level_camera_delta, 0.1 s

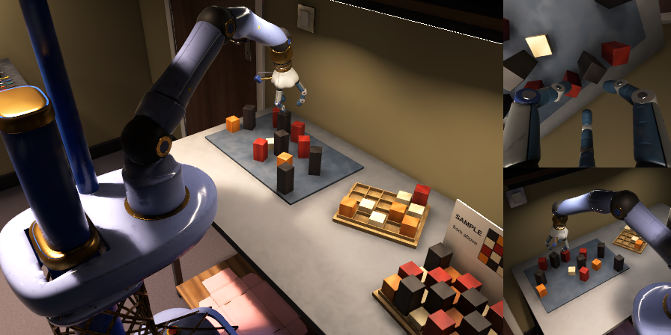R 115 669 1368, 15 97 20, 55 -25 80, 56, tips 0 -35 146, 31 18 147, -31 18 147. Base. Camera 817, -1 57 82, 100 2 0

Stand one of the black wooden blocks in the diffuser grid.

R489509521501500500501t500500500i501500500m500500500 B500500500
